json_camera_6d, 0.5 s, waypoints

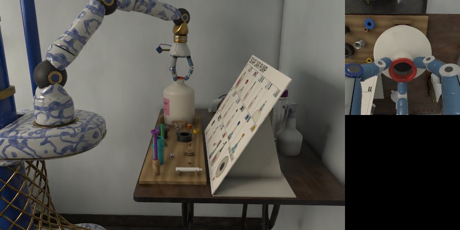R 29 -168 1442, -3 95 30, 54 -24 81, 43, tips 0 -29 146, 26 15 147, -26 15 146. Base. Camera 476, -1 -96 -29
{"arm": {"position": [0.029, -0.168, 1.442], "rotation": [-0.842, -0.186, 0.507, 0.539, -0.238, 0.808], "gripper": 0.043, "thumb": [0.000, -0.029, 0.146], "index": [0.026, 0.015, 0.147], "middle": [-0.026, 0.015, 0.146]}, "base": [0.000, 0.000, 0.000]}

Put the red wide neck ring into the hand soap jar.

{"arm": {"position": [0.027, -0.165, 1.443], "rotation": [-0.842, -0.155, 0.517, 0.539, -0.256, 0.802], "gripper": 0.041, "thumb": [0.000, -0.027, 0.146], "index": [0.025, 0.015, 0.147], "middle": [-0.026, 0.015, 0.147]}, "base": [0.000, 0.000, 0.001]}
